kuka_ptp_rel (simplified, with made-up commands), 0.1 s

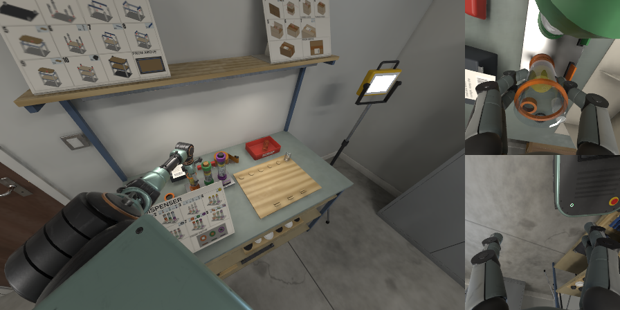R joints -25 3 45 1 -12 -87, 74 -277 641, 14 -4 -99, 5 100 -4, 126, tips 0 -75 146, 12 74 147, -12 74 147. L joints 16 41 60 39 -83 55, 453 571 960, 0 0 -100, -27 -96 0, 42, tips 0 30 145, 12 -29 146, -12 -29 147. Torso joints 933. Base. Head 35 43. Camera 119 49 1699, 60 42 -69, 57 -82 0

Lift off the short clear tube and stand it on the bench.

L: PTP_REL {A1 0.00, A2 -0.06, A3 0.06, A4 -0.07, A5 -0.02, A6 0.06}
L: GRIP(26.9)
